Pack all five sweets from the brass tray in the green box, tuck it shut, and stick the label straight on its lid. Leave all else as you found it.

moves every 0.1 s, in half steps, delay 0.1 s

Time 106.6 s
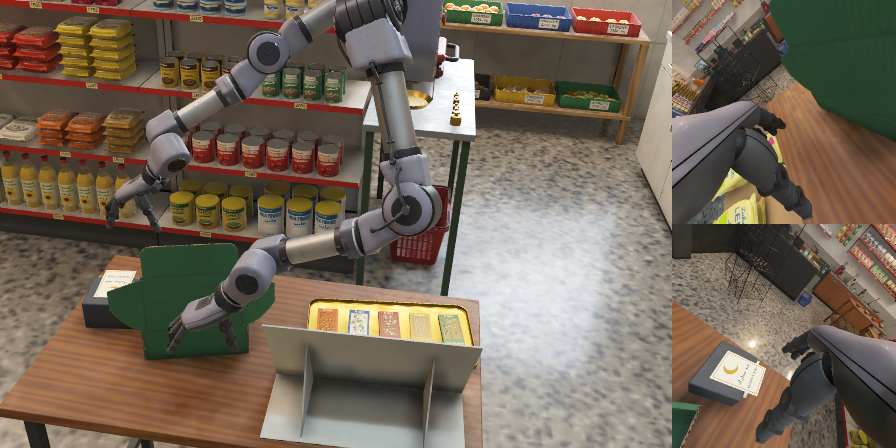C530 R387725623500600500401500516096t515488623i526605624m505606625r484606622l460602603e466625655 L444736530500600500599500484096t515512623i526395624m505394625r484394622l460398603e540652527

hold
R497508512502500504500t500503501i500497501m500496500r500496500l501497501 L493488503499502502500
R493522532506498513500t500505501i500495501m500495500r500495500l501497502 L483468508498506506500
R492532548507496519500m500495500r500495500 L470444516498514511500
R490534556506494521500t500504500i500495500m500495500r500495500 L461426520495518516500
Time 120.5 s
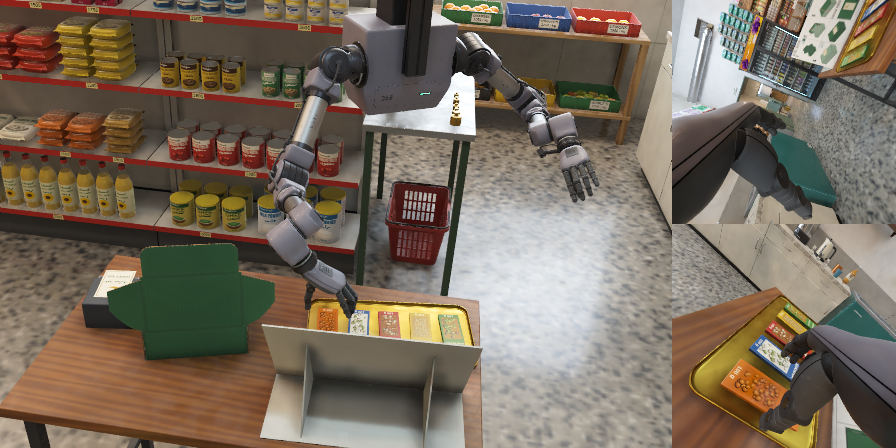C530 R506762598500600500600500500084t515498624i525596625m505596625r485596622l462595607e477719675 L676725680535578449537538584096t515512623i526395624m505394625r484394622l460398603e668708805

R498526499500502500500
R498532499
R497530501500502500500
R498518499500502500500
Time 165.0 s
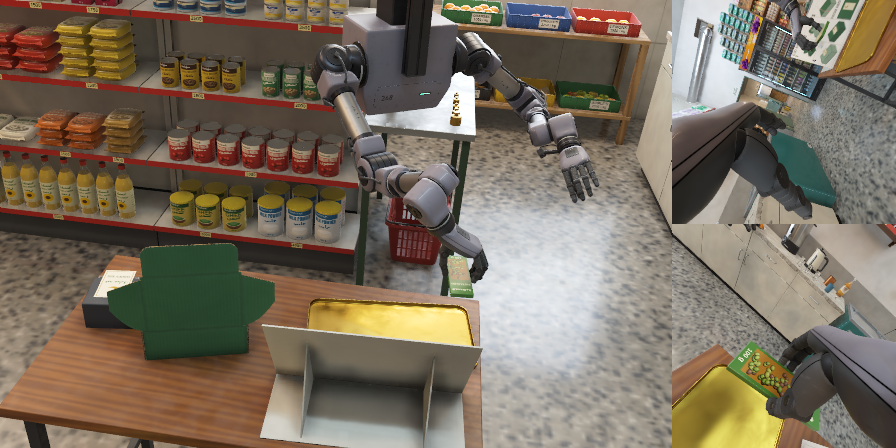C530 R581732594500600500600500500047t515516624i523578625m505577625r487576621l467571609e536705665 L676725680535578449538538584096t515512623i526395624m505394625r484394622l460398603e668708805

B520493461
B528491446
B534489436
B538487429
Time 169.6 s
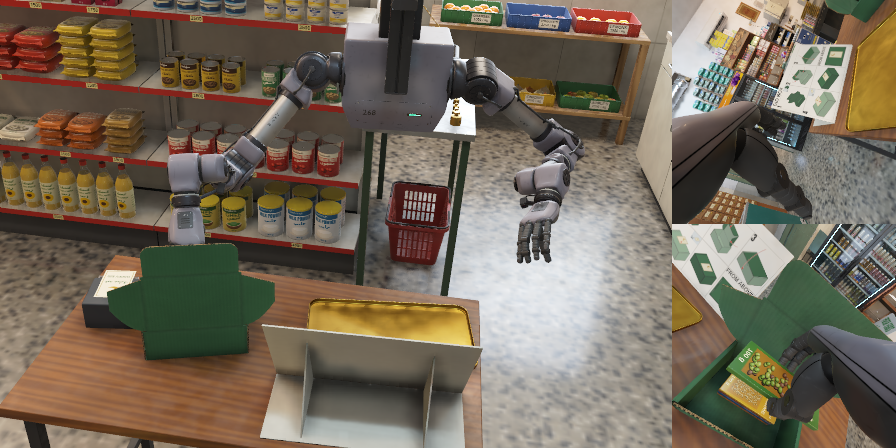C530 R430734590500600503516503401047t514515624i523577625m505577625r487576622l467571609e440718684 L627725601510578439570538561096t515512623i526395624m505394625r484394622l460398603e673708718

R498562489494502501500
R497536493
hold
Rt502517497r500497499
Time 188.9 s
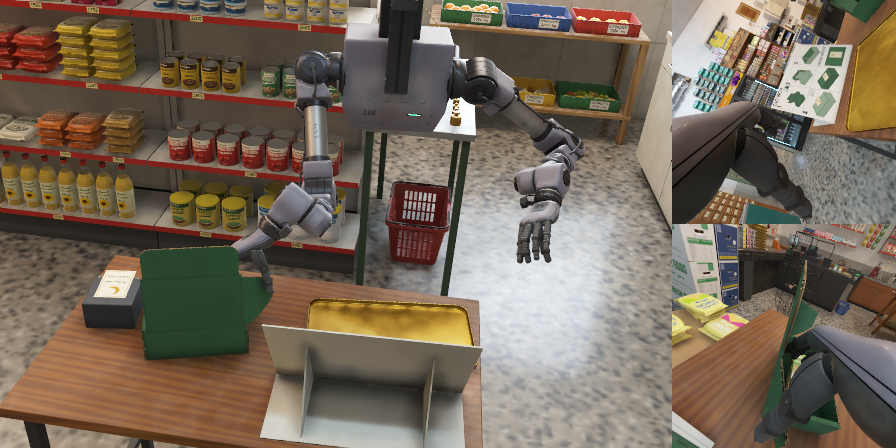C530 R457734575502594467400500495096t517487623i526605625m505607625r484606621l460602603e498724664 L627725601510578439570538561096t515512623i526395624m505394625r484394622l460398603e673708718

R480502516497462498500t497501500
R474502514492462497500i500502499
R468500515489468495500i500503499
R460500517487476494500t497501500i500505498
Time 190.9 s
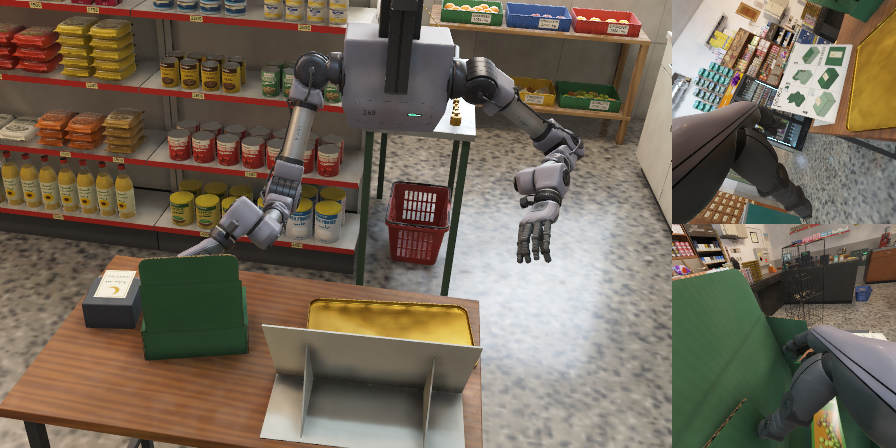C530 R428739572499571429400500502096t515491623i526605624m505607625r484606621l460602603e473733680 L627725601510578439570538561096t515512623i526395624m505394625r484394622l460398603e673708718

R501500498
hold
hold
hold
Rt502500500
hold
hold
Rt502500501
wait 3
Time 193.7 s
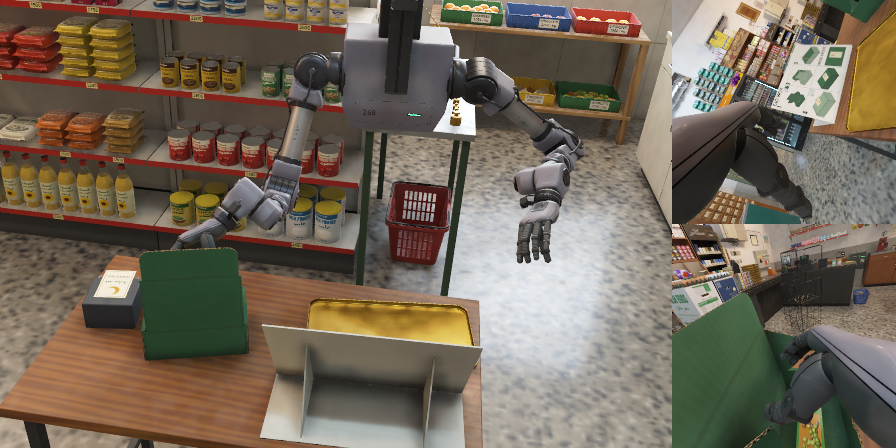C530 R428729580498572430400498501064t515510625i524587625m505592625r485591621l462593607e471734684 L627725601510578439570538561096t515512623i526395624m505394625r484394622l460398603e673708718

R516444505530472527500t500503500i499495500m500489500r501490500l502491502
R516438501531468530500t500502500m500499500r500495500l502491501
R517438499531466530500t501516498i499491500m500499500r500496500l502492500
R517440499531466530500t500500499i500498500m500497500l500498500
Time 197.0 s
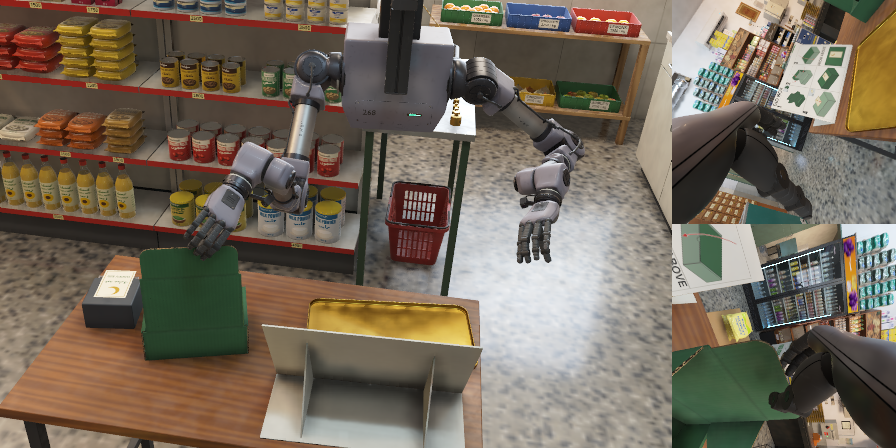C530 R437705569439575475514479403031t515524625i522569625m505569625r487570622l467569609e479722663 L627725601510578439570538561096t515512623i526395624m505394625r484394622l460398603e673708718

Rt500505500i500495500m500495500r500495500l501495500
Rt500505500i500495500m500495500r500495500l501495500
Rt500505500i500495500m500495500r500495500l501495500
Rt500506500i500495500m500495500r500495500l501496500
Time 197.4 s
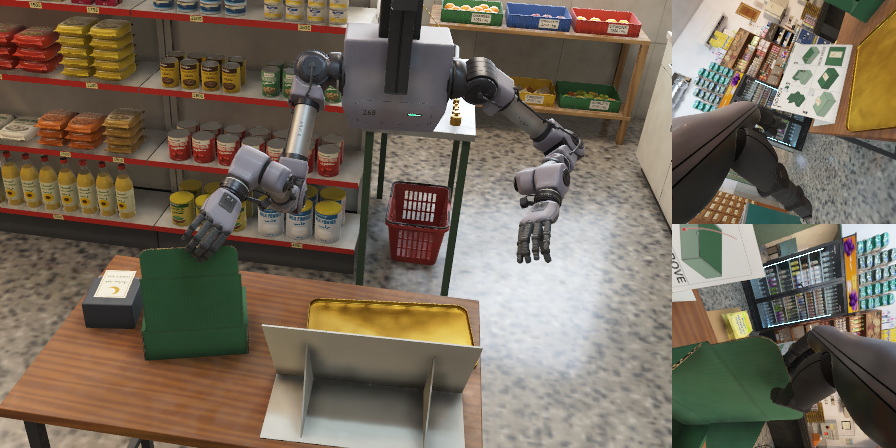C530 R436706568439575475514479403018t515530625i522563625m505563625r488564622l469563609e477723664 L627725601510578439570538561096t515512623i526395624m505394625r484394622l460398603e673708718

Rt500506500i500495500m500495500r500495500l501495500
Rt500506500i500495500m500495500r500495500l501495500
R501500503t500506500i500495500m500495500r500495500l501495500
R499500509492500497500t500506500i499495500m500495500r500495500l501495500
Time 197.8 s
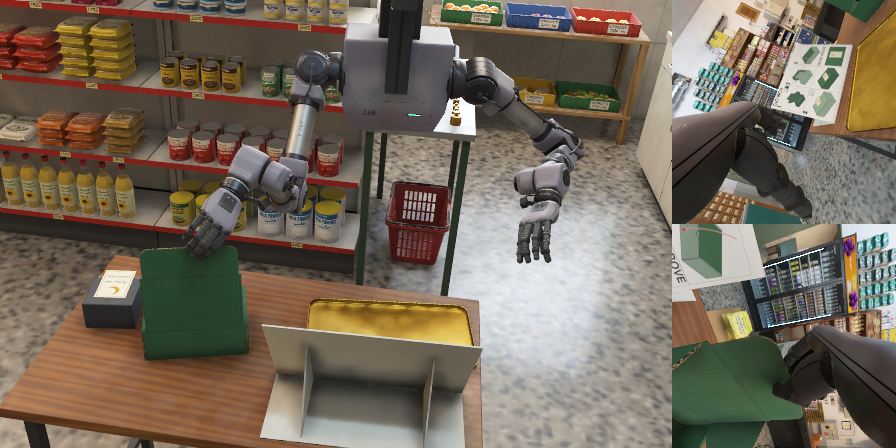C530 R436706568439575475514479403005t515537625i521557626m505557625r488558622l470557609e477723664 L627725601510578439570538561096t515512623i526395624m505394625r484394622l460398603e673708718

R497502515483500496500t500501500i499494500m500497500r500495500l501496500
R495506526475500498500t501512496i500496498m500498498r500498499l501496500
R493508532469500496500t503522491i499492496m500496497r500496498
R493510536464500496500t504528487i499490494m500494496l500499500
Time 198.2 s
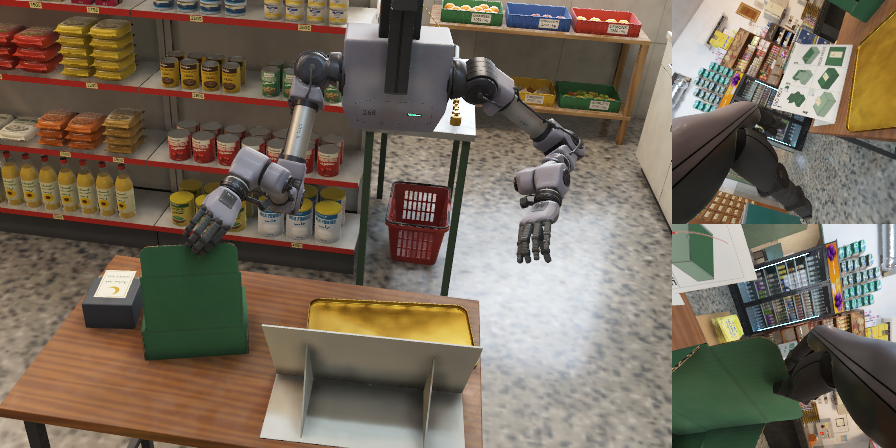C530 R436706571440572465514466407000t514539625i521552625m505555626r488556622l471552609e476727670 L627725601510578439570539561096t515512623i526395624m505394625r484394622l460398603e673708718

R495514537461500494500m500492496
R495518537461500494500t504525489i499488495m500490496l500499500
R493522536462500492500
R493528536462500492500
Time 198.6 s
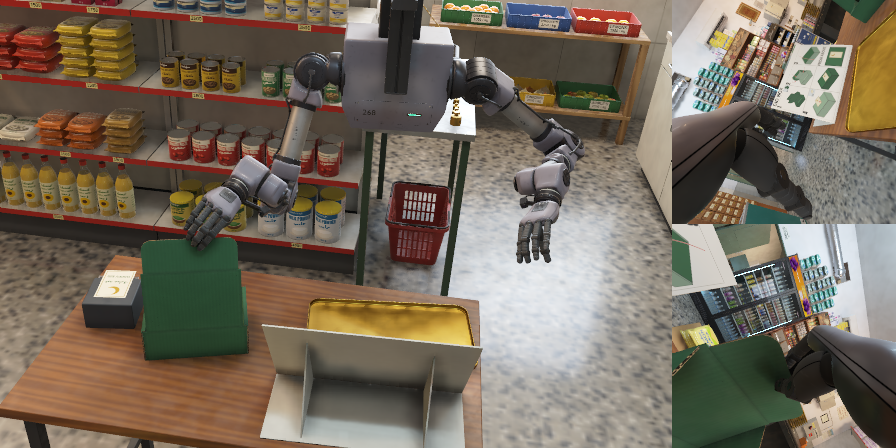C530 R435707578442562447512442420000t514541624i521553625m505557626r488557622l471551609e470735687 L627725601510578439570539561096t515512623i526395624m505394625r484394622l460398603e673708718

R491536535464500493500t505524490m500489495r500494497
R494540527468500493500
R494544520474500492500t505524489m500490496r500496498
R496546514477500492500
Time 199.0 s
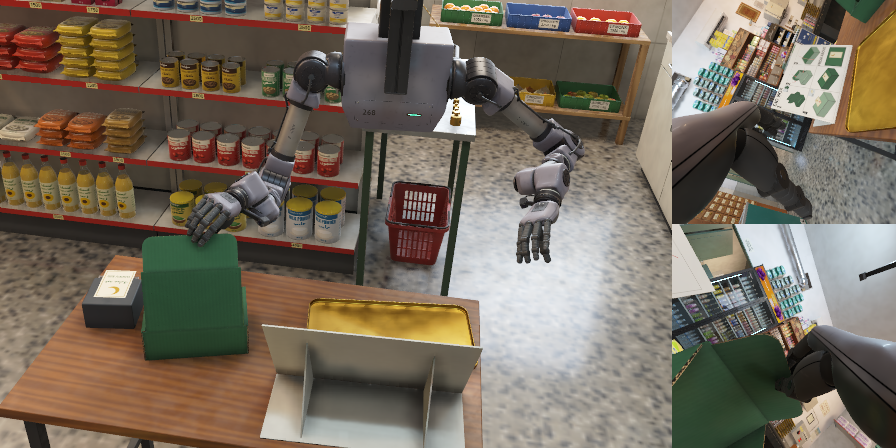C530 R434710584444548433510423437000t514543624i521554626m505557626r488557621l471550609e464738704 L627725601510578439570539561096t515512623i526395624m505394625r484394622l460398603e673708718

R498546511476500493500i499486494m500491496r500498500
R498544506474498495500
R498546503473498494500
R498550499470498495500t503523489i499484493m500493497r500498499
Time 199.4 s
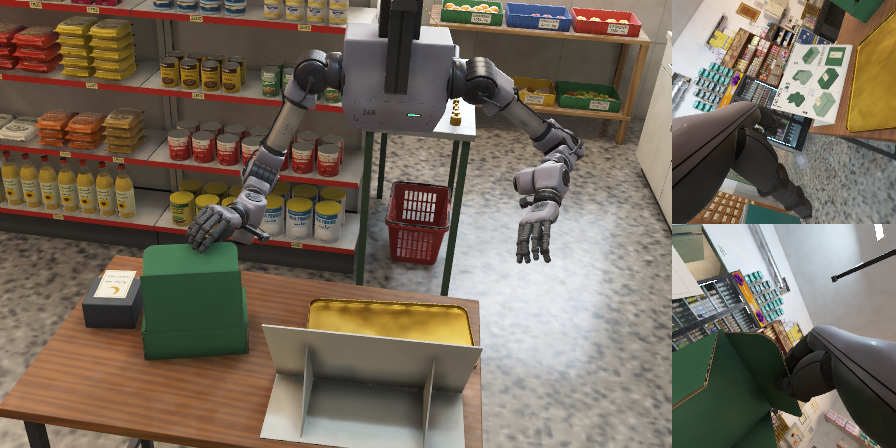C530 R434717586445536425507412453000t515543624i521556626m505555625r489555621l471550609e455736713 L627725601510578439570538561096t515512623i526395624m505394625r484394622l460398603e673708718

R501552496470498495500
R502546494476498496500
R502534494485498497500t501524489i499484493m500495498
R502522497494498498500
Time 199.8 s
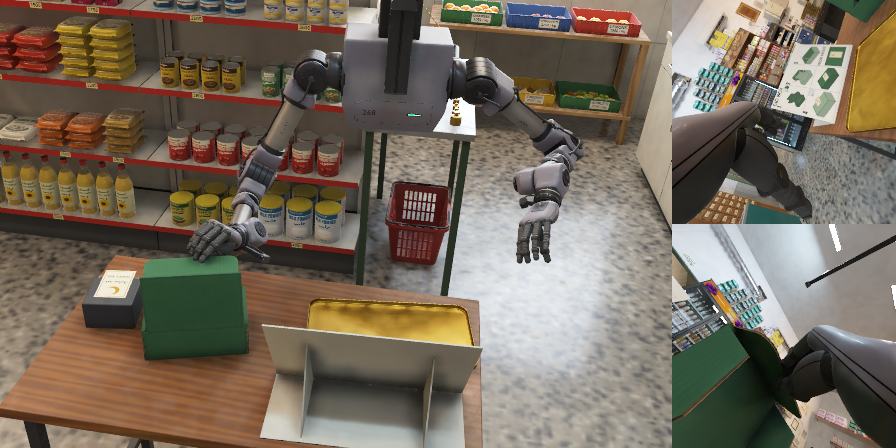C530 R434724586446522418504404472000t516542624i521557626m505554625r489553620l471550609e453735713 L627725601510578439570539561096t515512623i526395624m505394625r484394622l460398603e673708718

hold
hold
hold
R501500503512500501500t500513495i499490497m500497499
R499490504519500500500t500501500i500499500m500499500
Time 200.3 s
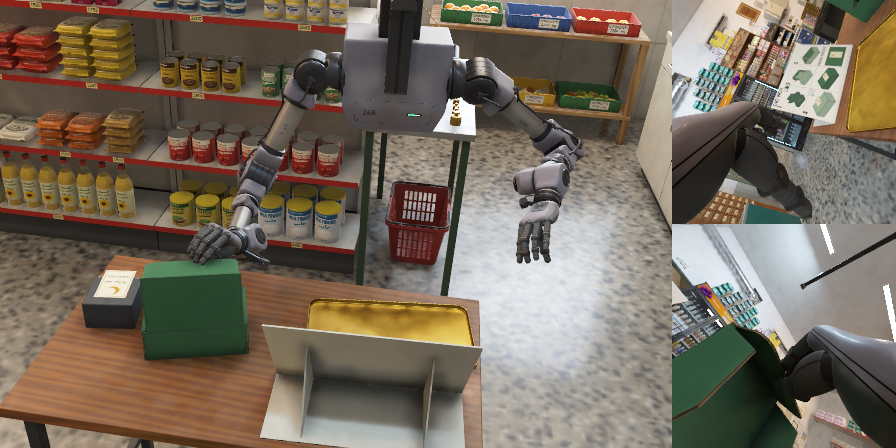C530 R434725585447519417504403475000t516543624i521558626m505555625r489553620l471550609e454735712 L627725601510578439570539561096t515512623i526395624m505394625r484394622l460398603e673708718

R499484504522500503500t500499500i500501500m500501500r500501500l500501500
R499480504522500503500
R501478503519500503500t500500499i500501499m500501499r500502500l500502500
R500476500521502504500t500499500m500501500r500502500
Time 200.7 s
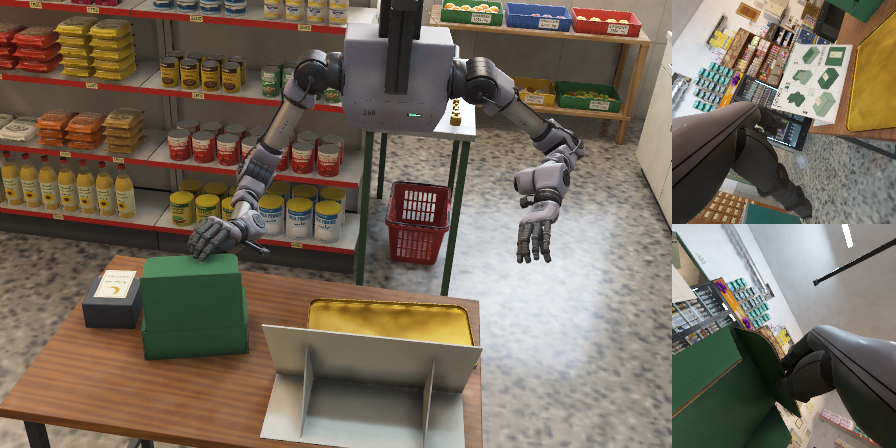C530 R434722586447529421505408462002t516541624i522560626m505556626r489554620l471551609e452734714 L627725601510578439570538561096t515512623i526395624m505394625r484394622l460398603e673708718

R501472496524502504500t500496500i500504500m500504500r500505500l499505500
R503468492527500503500t499491500i501507499m500508499r499509501l498510500
R502468494524500504500t499488500i501509500m500511499r499511501l498512500
R501470498524502504500t499487500i501509500m500514499r499511501l497513500
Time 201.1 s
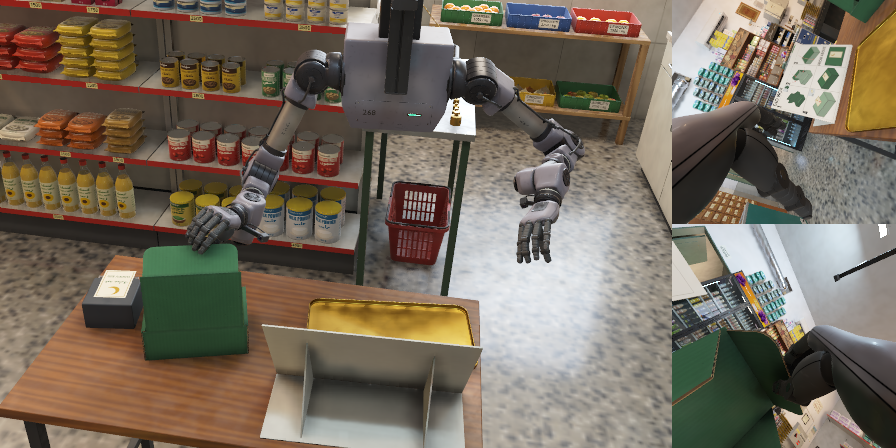C530 R434716586446541427507416447011t516537624i522564626m505561625r488560620l470556609e456736712 L627725601510578439570538561096t515512623i526395624m505394625r484394622l460398603e673708718

R503470509519502503500t500488500i501509500r499512501l498509500
R506468523512500503500t500488500i501509500m500508500r499512501l498511500
R501466534t500489500i501510500m500508501r499512500l498512500
R493464536502504501500t500489500i501510500m500509501r499512500l497512500
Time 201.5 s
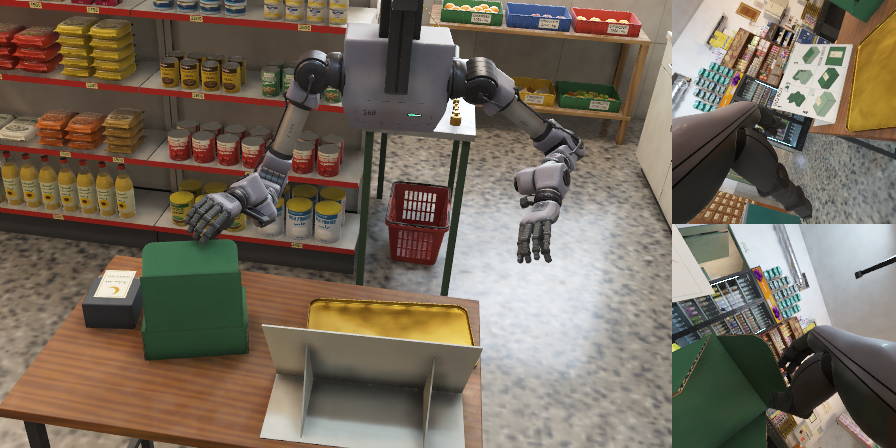C530 R434710588445549432509423437039t515521624i523576625m505576625r487575622l467571609e461738709 L627725601510578438570538561096t515512623i526395624m505394625r484394622l460398603e673708718

R477460516508512503500t500489500i501510500m500510500r499511500l498511500
R458456487521522504500t500489500i501510500m500510500r499511500l498508500
R447460460532528507500t500491500i501507500l499505499
R449470450542528506500i500503500m500504500r500503500l499504499
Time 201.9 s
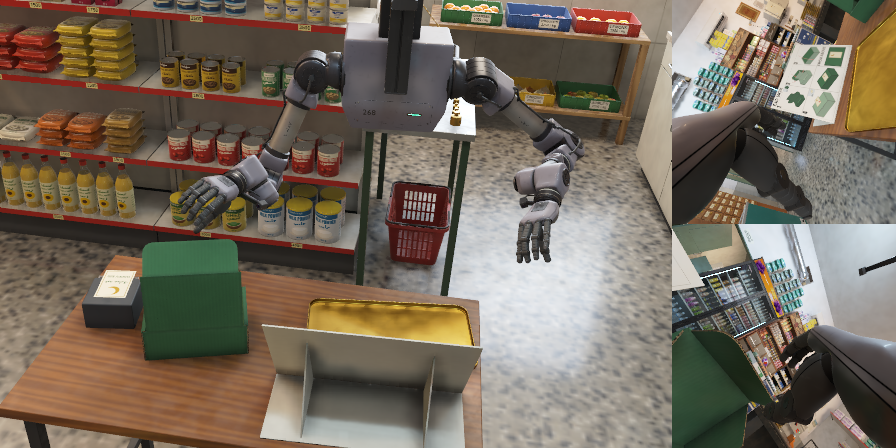C530 R429702591439553440506428431066t515507624i524589626m505588625r485590622l464587610e458736706 L627725601510578439570538561096t515512623i526395624m505394625r484394622l460398603e673708718

R458482448550526504500r500499500
R468492450554520502500l499504499
R481498452555514500500
R492504454558510500500
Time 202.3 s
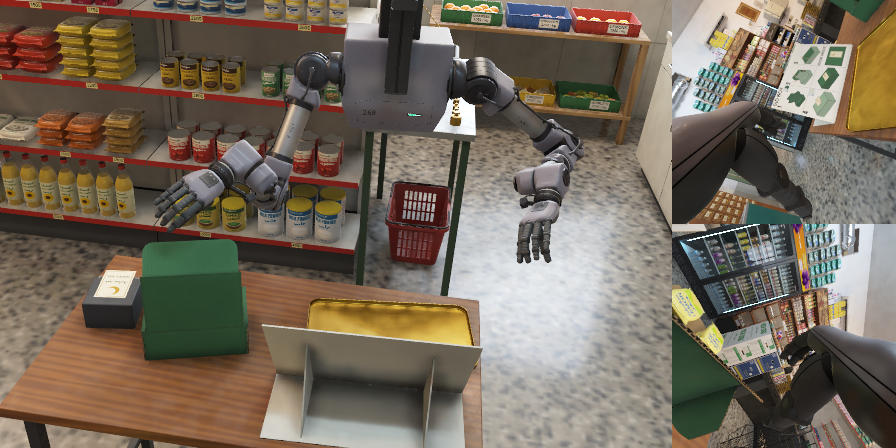C530 R420699582430565471494454411075t515502624i525592626m505592625r485592622l463590609e464729679 L627725601510578438570538561096t515512623i526395624m505394625r484394622l460398603e673708718

R504508457556506499500
R513512458555502496500
R521514464554498495500
R531516468557492494500
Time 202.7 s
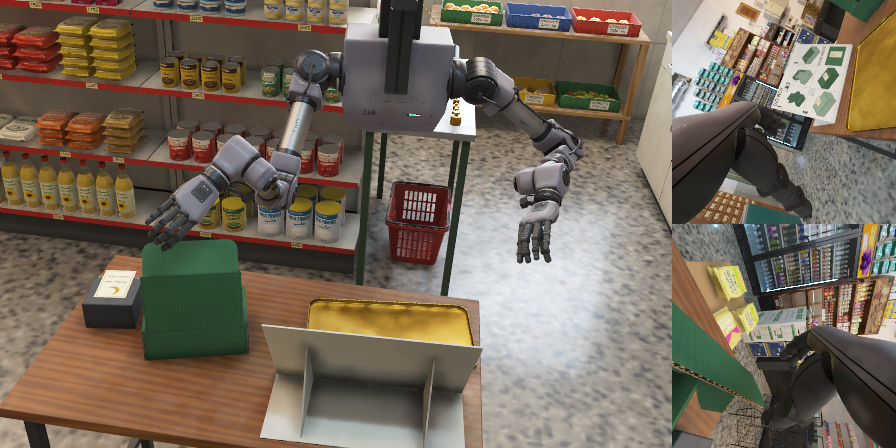C530 R420701575430572502489493401075t515502624i525592626m505592625r485592622l463590609e472715658 L627725601510578438570538561096t515512623i526395624m505394625r484394622l460398603e673708718

R538518472557488494500
R544522474552486494500
R547530480549484494500
R547536483548482496500
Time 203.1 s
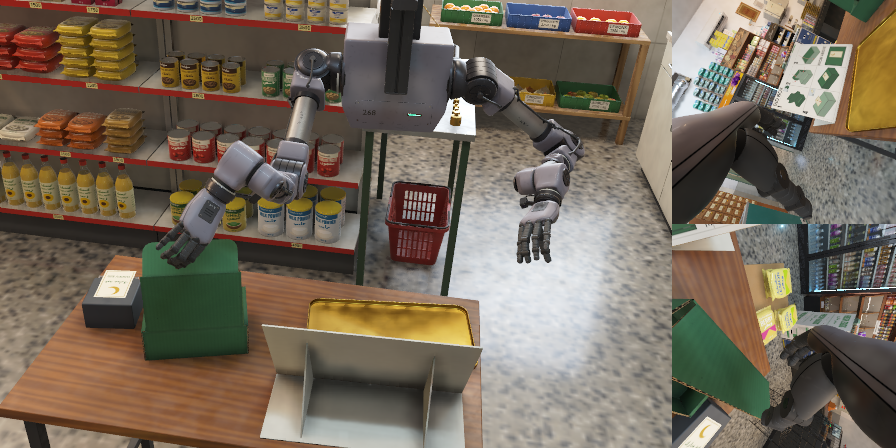C530 R427704569432569526497533406075t515502624i525592626m505592625r485592622l463590609e479700645 L627725601510578438570538561096t515512623i526395624m505394625r484394622l460398603e673708718

R545538487544482495500
R540540490535486497500
R528532494523490498500
R514518497
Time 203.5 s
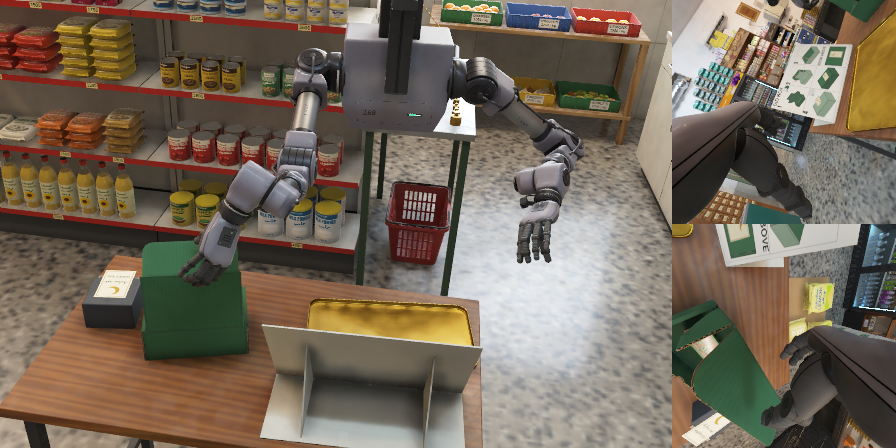C530 R436712567430560539509561421075t515502624i525592626m505592625r485592622l463590609e485689639 L627725601510578438570538561096t515512623i526395624m505394625r484394622l460398603e673708718

R503502499501498498500
hold
hold
R486512507t500498500i500502500m500503500r500502500l499503499
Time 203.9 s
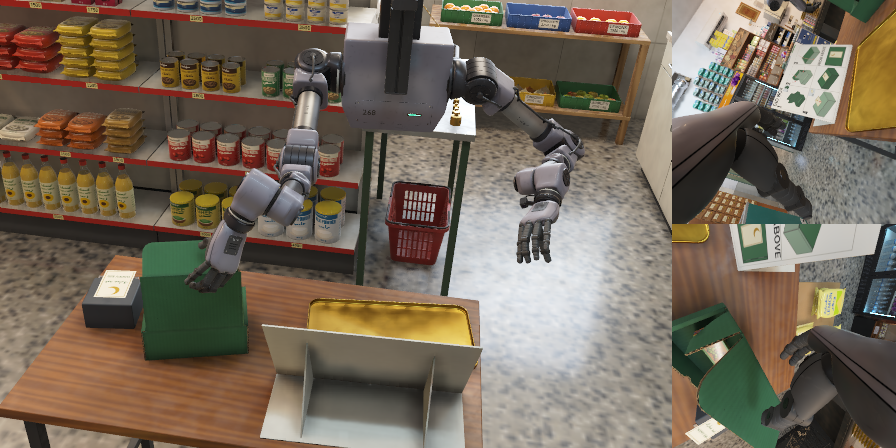C530 R438714567429559539511565424075t515502624i525592626m505592625r485592622l463590609e486688638 L627725601510578439570538561096t515512623i526395624m505394625r484394622l460398603e673708718

R475522517497500501500
R472528527m500502500
R480528534496500499500
R487528537494500498500
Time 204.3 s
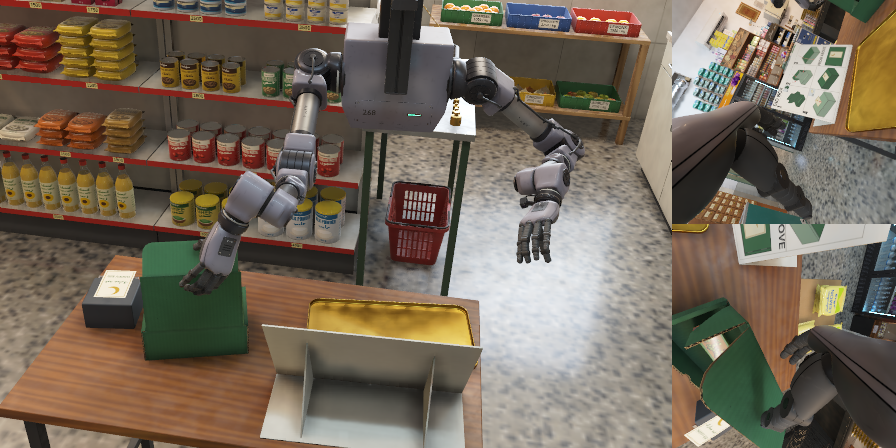C530 R434718570429559539511563424079t515500624i525594626m505594625r485594622l462593608e483694641 L627725601510578439570538561096t515512623i526395624m505394625r484394622l460398603e673708718

R492532541494502498500
R494538539487502498500
R494540534481500497500
R496544531476500496500t502501501
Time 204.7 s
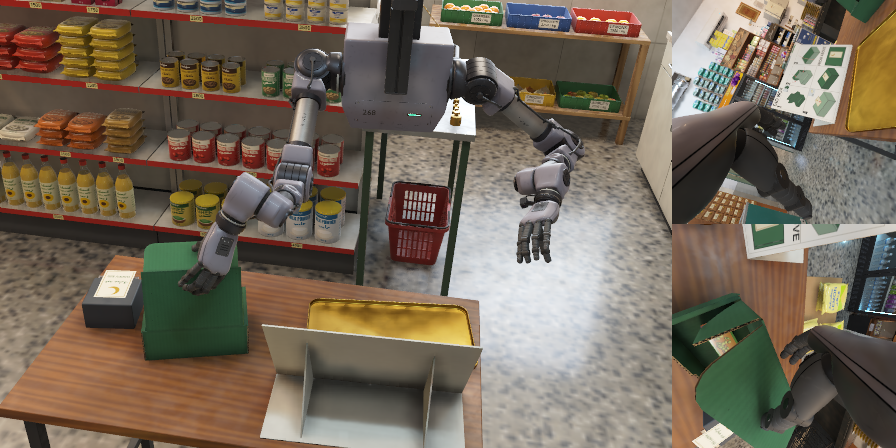C530 R432724577430562535511558420081t514498624i525594626m505594625r485594622l462593608e481707649 L627725601510578439570538561096t515512623i526395624m505394625r484394622l460398603e673708718

R497546527473500497500t502502501
R495548526472500496500
R495548526470500495500t502505501
R494546527466500494500t503506501
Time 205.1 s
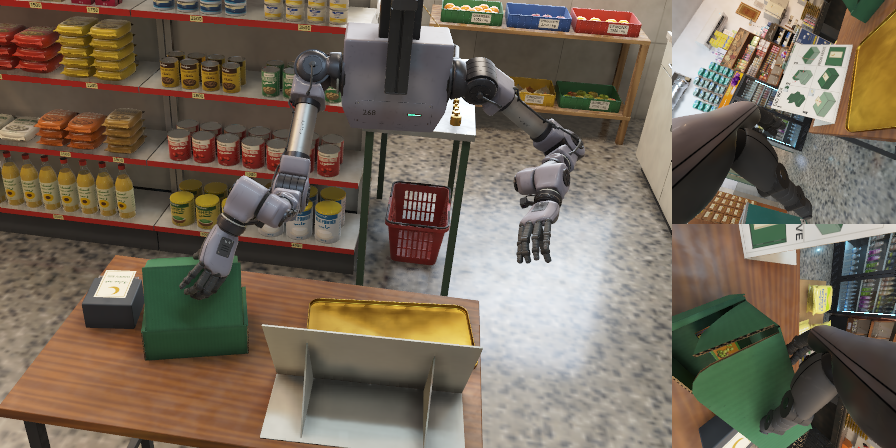C530 R432733583431569523513542410084t514495624i525594626m505594625r485594622l462593608e479721661 L627725601510578439570538561096t515512623i526395624m505394625r484394622l460398603e673708718

R496542528463500495500t503507501
R496538528461500494500t503508501
R496536528459500492500t503508501
R497538527459500492500t503508501
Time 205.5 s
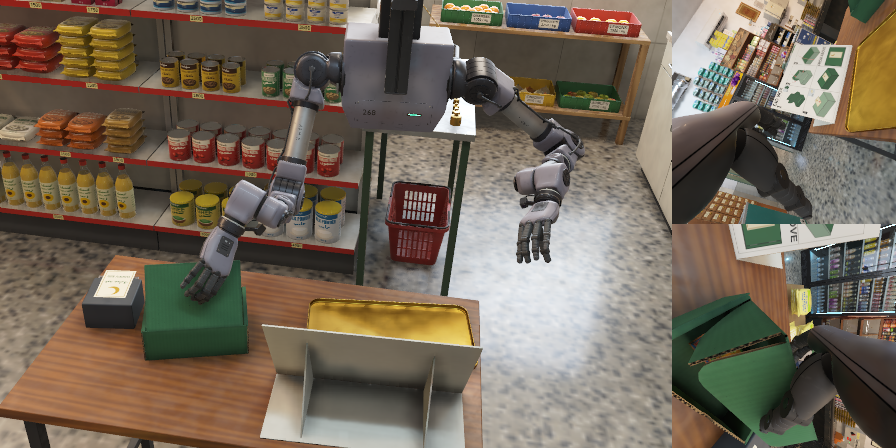C530 R431741588434575505514518403083t514496624i525594626m505594625r485594622l462593608e475732678 L627725601510578439570538561096t515512623i526395624m505394625r484394622l460398603e673708718

R496538524458500494500t503508501
R497536519458500494500
R498534518463500495500t502507501
R499530516476500496500
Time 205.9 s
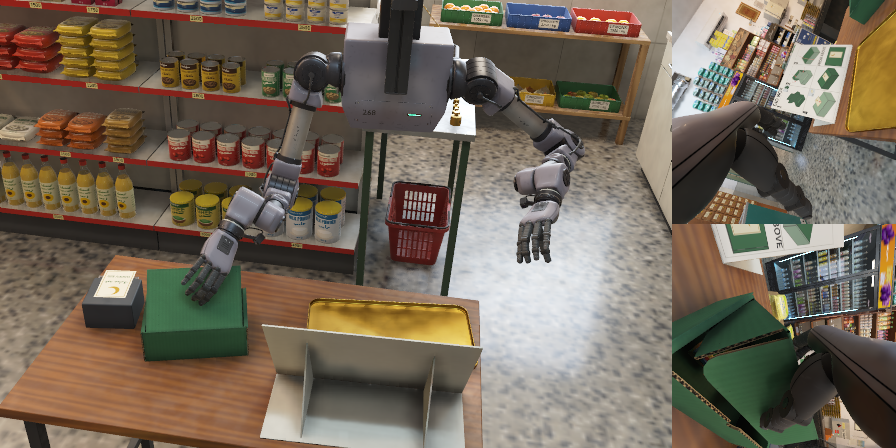C530 R430748593437576483514489402081t515499624i525595625m505594625r485594622l462593608e470739698 L627725601510578439570538561096t515512623i526395624m505394625r484394622l460398603e673708718

R502524516492500497500
R502512516513500502500i500497500
R503506517531500504500
R505506518540500505500t501502500i499492501
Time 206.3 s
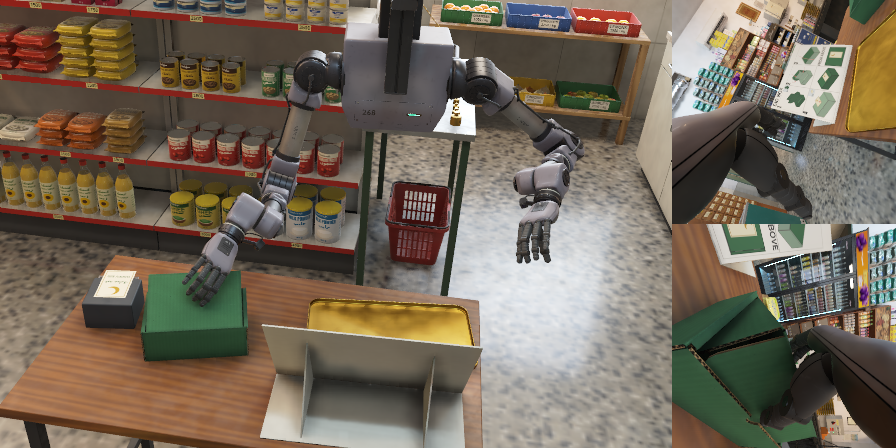C530 R430751596438575478514482403079t516503625i525600624m505594625r485594622l462593608e469740706 L627725601510578439570539561096t515512623i526395624m505394625r484394622l460398603e673708718

R502506518540500505500t499497499i499492501
R498508518536500504500t498495499
R497506515527500503500t498495500i499495501
R499506509515500503500t499497500
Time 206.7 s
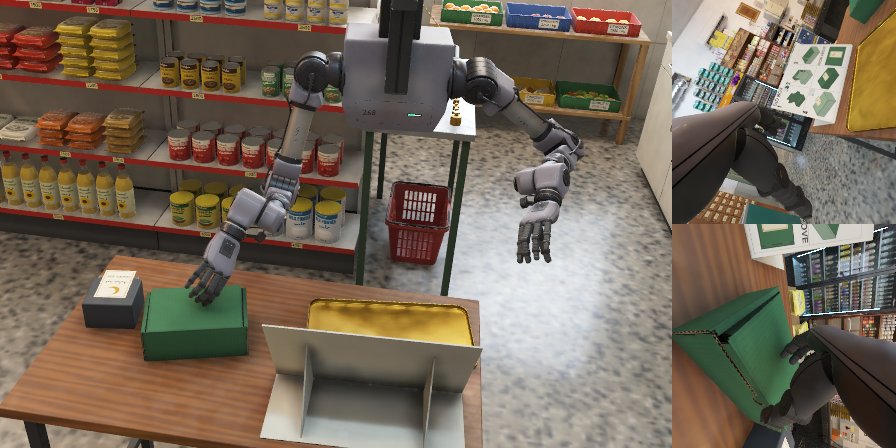C530 R430752600435576498514509401076t516502624i525593625m505594625r485594622l462593608e471739698 L627725601510578439570538561096t515512623i526395624m505394625r484394622l460398603e673708718

hold
hold
Ri500500501
R499496502t500501500i500498500m500498500r500499500l500499501 L497500501
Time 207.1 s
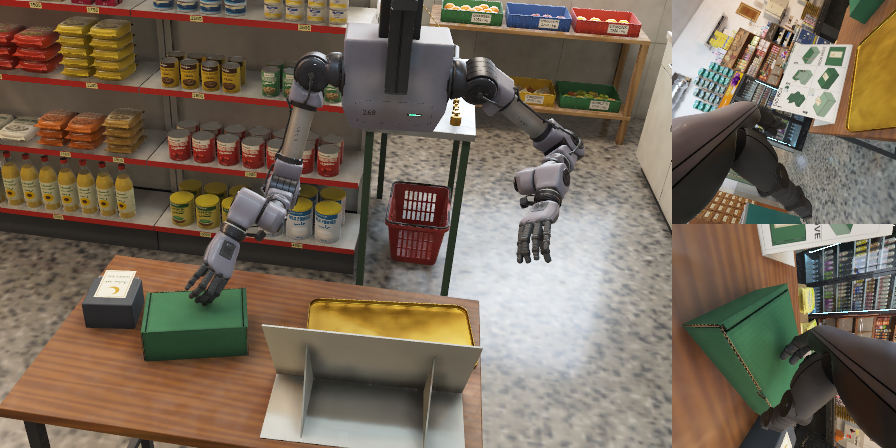C530 R430753601435576502514515402079t515499624i525591626m505594625r485594622l462593608e472739696 L627725601510578439570538561096t515512623i526395624m505394625r484394622l460398603e673708718

R499478502t500505500i500496499m500495500r500495500l501496502 L486496500495502504500
R498458499t500508500i499493499m500492500r501492500l502493502 L468490501488504507500
R499448497t500510500i500497500m500490500r501490500l502491501 L464486507489504505500
R498450499t500504500i500495500m500495500r500495500l501496500 L467484514
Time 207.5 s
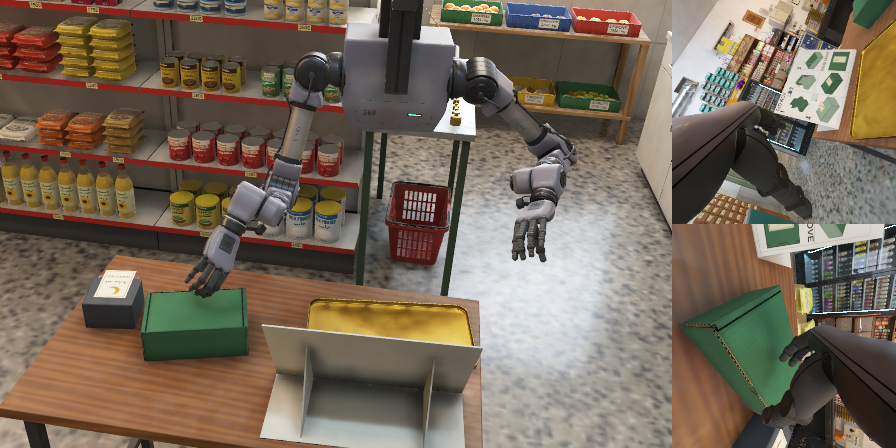C530 R430747602435576502514515402066t515505624i524586625m505588625r486588622l464586610e471738695 L623723601507575435569543557096t515512623i526395624m505394625r484394622l460398603e669713719

R500468500t500504500m500495500r500496500l500499499 L482488512497502501500
Rt500501500i500499500m500499500l500499499
Rt500510500i500496500m500497500
Rt500501500i500499500m500499500l500499500
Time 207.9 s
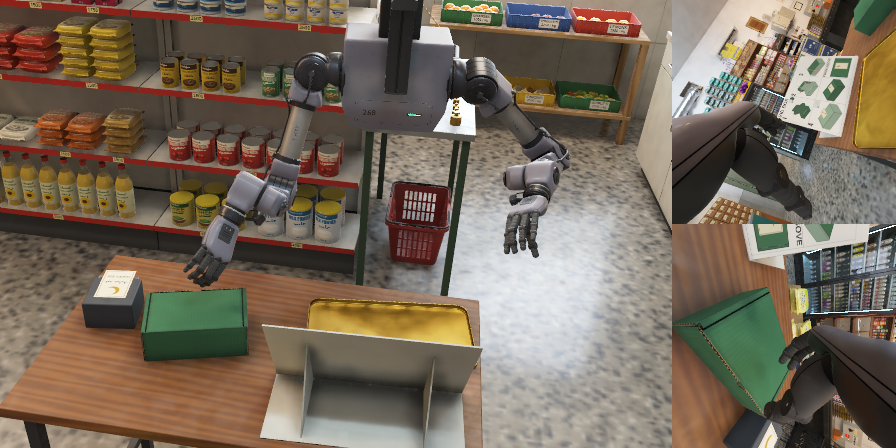C530 R430742601435576502514516402057t515510624i524583625m505582625r486582622l465582609e470737692 L620721603506574433570545556096t515512623i526395624m505394625r484394622l460398603e665717720

R500500500t500503500i500498500m500498500 B500500499
Rt500498500i500501500m500500499 B500498491
Rm500501500 B501494477
Rm500501500 B501489460
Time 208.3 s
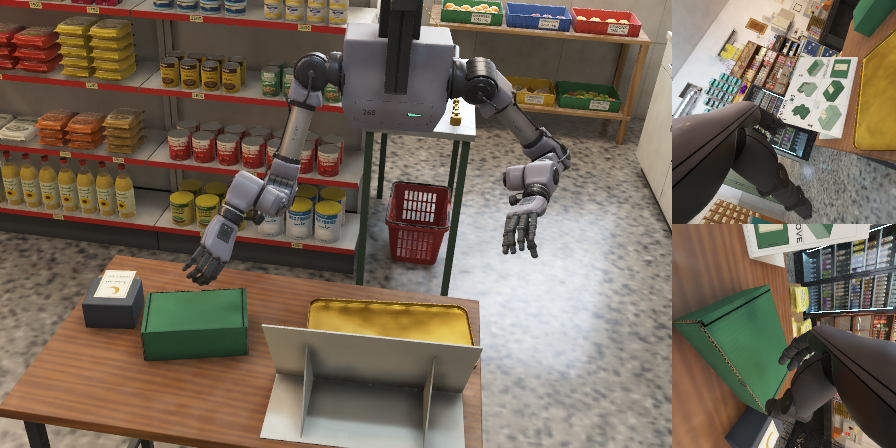C530 R428742603435576504513516402052t515513625i524581625m505581625r486582622l465582609e469737693 L617721602505574433571545555096t515512623i526395624m505394625r484394622l460398603e665717719

B502485446
B502482436
B502480429
B501480428
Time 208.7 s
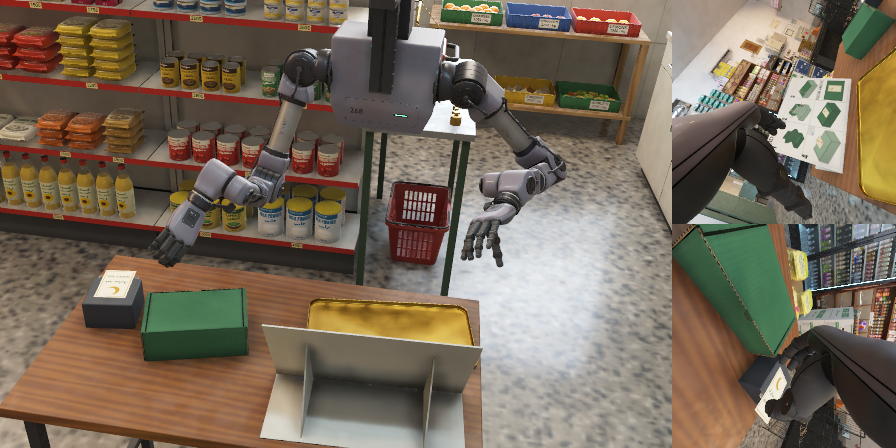C530 R403742624436576514497515401054t515513625i524581625m505582625r486582622l465582609e460737704 L590721592494574433579545543096t515512623i526395624m505394625r484394622l460398603e657717702

B501481432
B502483438
L500500500 B502487450
B501491466
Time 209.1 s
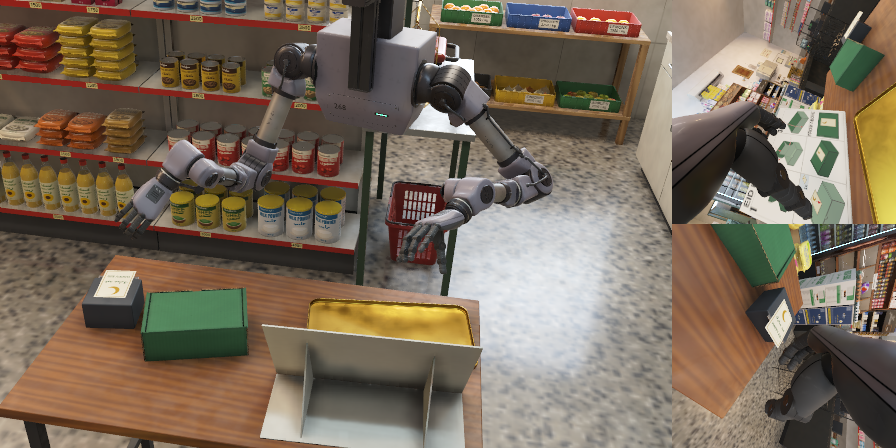C530 R378742654440576526478515404054t515513625i524581625m505582625r486582622l465582609e449737723 L555722587481574436585545527096t515512623i526395624m505394625r484394622l460398603e642717681

B500495483
hold
hold
hold
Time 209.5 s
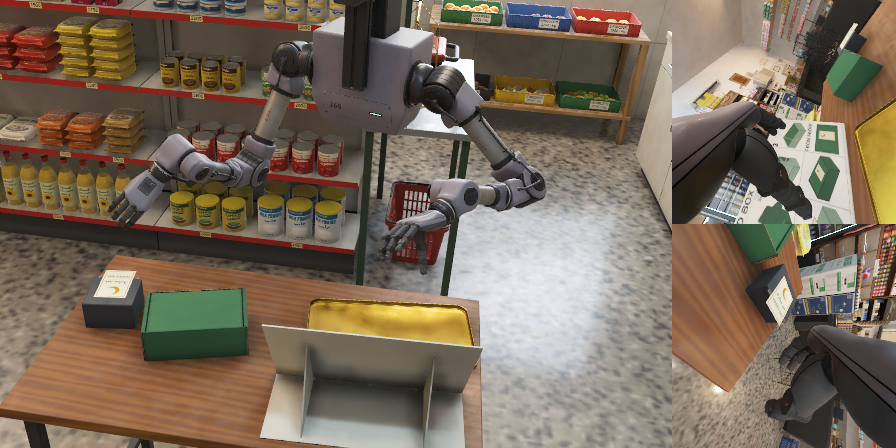C530 R373742662441576529473515405054t515513625i524581625m505582625r486582622l465582609e446737729 L547722587478574437587545523096t515512623i526395624m505394625r484394622l460398603e636717675

hold
hold
R500502500 L500502500
R500512500e500512500 L500512500e500512500
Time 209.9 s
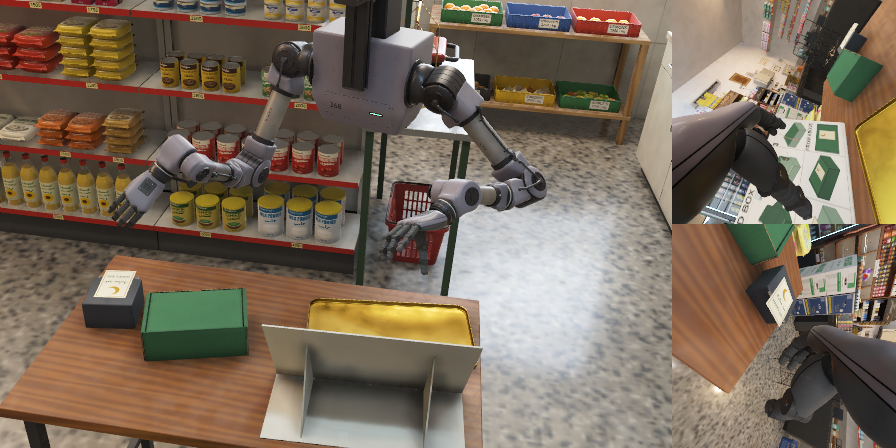C530 R373742662441576529473516405054t515513625i524581625m505582625r486582622l465582609e447737729 L547722586478574437586545523096t515512623i526395624m505394625r484394622l460398603e636717675

R500530500e500530500 L500530500e500530500
R500546500e502544501 L500546500e499546502
R500554500e503548502 L500554500e494554506
R500550500e502546504 L500550500e494550506
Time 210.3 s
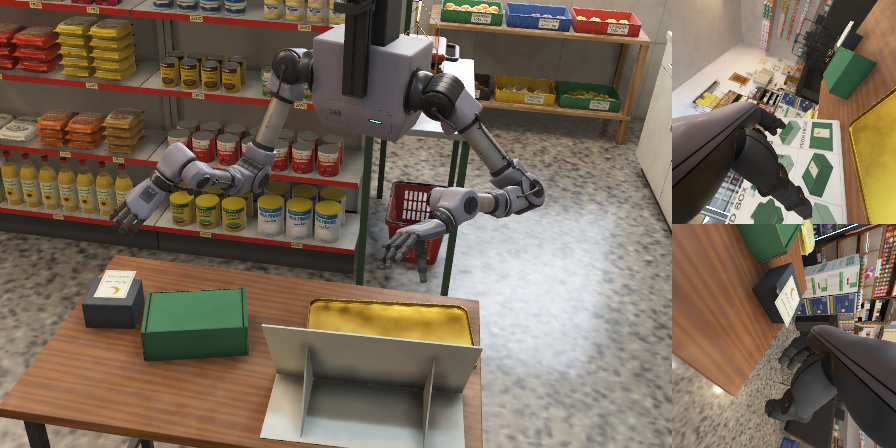C530 R373749662441576529473516405054t515513625i524581625m505582625r486582622l465582609e447742729 L548729586478574437586545523096t515512623i526395624m505394625r484394622l460398603e636723675

R500546500e501544503 L500546500e499546502
R500540500e498544499 L500540500e502542497
R500532500e495542497 L500530500e508532491
L500516500
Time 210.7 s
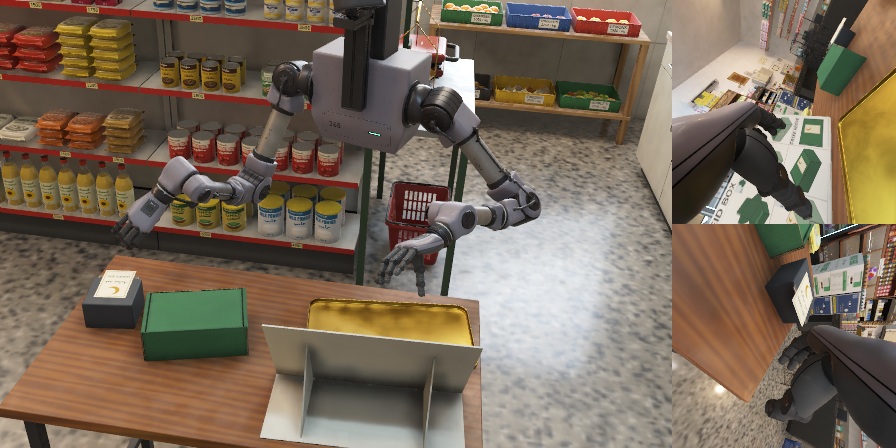C530 R373758662441576529473516405054t515513625i524581625m505582625r486582622l465582609e447751729 L547738586478574437586545523096t515512623i526395624m505394625r484394622l460398603e635732676

hold
hold
hold
hold
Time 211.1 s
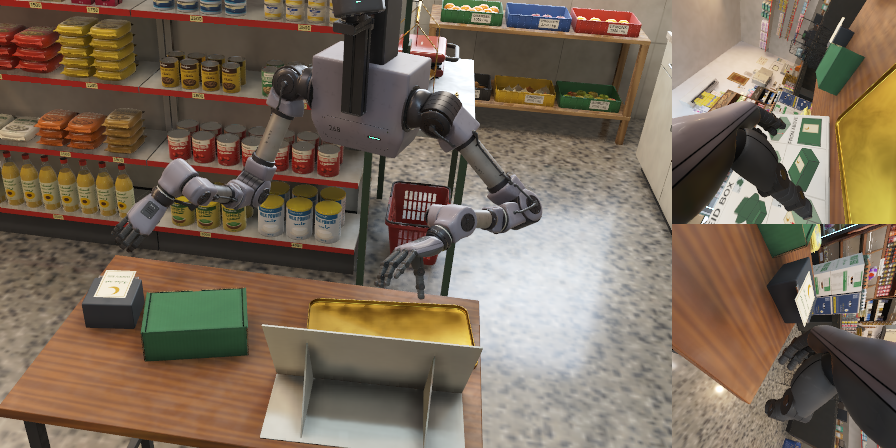C530 R373759662441576529473516405054t515513625i524581625m505582625r486582622l465582609e447754729 L547739586478574437586545523096t515512623i526395624m505394625r484394622l460398603e636735675

R498496489492494494500 L500500500
R494492477482488488500
R488486468471484483500
R485484464464480479500
